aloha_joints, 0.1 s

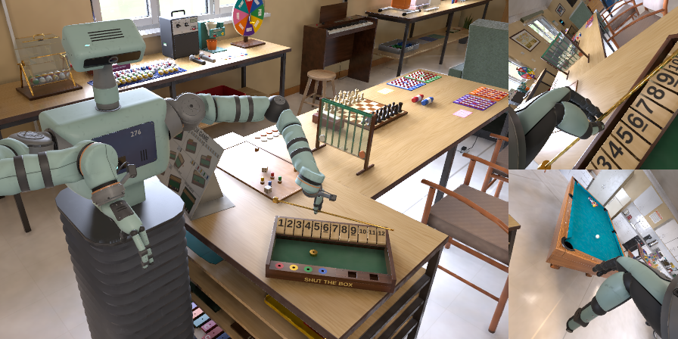R joints 94 75 -71 129 101 -96 107, 434 -173 382, 0 0 -100, 100 0 0, 81, tips 13 -10 103, 20 89 104, 5 90 105. L joints 45 81 -67 96 -156 115 -70, 364 524 119, 0 0 -100, 46 -89 0, 2, tips 12 -30 104, 20 -44 106, 5 -45 105. Torso joints 334. Base. Camera 1104 -463 973, -63 59 -50, 68 74 1
[0.780, 1.412, -1.176, 1.676, -2.720, 2.011, -1.226, 0.02, 0.012, -0.030, 0.104, 0.020, -0.044, 0.106, 0.005, -0.045, 0.105, 1.644, 1.301, -1.240, 2.245, 1.767, -1.668, 1.871, 1.00, 0.013, -0.010, 0.103, 0.020, 0.089, 0.104, 0.005, 0.090, 0.105, 0.334, 0.000, 0.000, 0.000]

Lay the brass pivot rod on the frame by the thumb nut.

[0.971, 1.306, -1.345, 1.618, -2.656, 2.076, -1.137, 0.00, 0.013, -0.036, 0.102, 0.019, -0.041, 0.104, 0.005, -0.043, 0.104, 1.644, 1.303, -1.239, 2.246, 1.769, -1.667, 1.871, 1.00, 0.013, -0.010, 0.103, 0.020, 0.089, 0.104, 0.005, 0.090, 0.105, 0.333, 0.000, 0.000, 0.000]
